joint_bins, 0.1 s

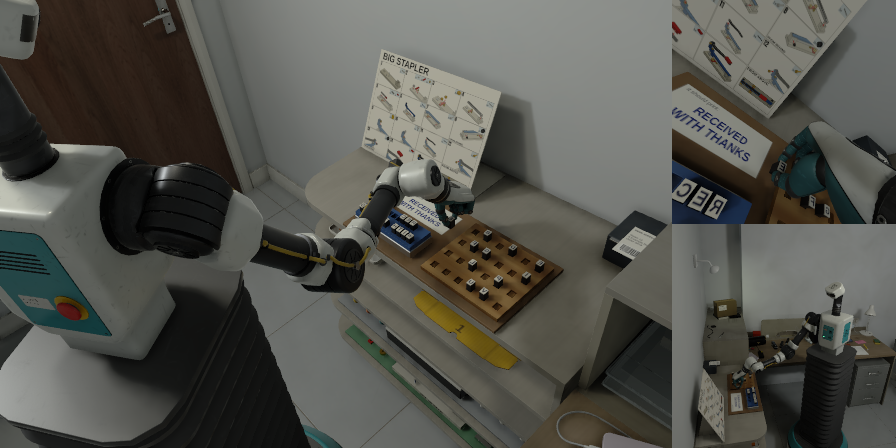R joints 27 17 59 -4 -54 34, 561 -444 62, 0 0 -100, 81 -58 0, 4, tips 16 33 125, 16 60 126, 6 44 70, -10 41 62, -22 40 56. Torso joints 442. Base. Camera -411 -565 965, 68 30 -67, 26 -95 -15

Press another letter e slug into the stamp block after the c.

135 118 122 112 121 132 0 128 128 128 128 128 128 128 128 128 128 128 128 128 128 128 128 128 128 128
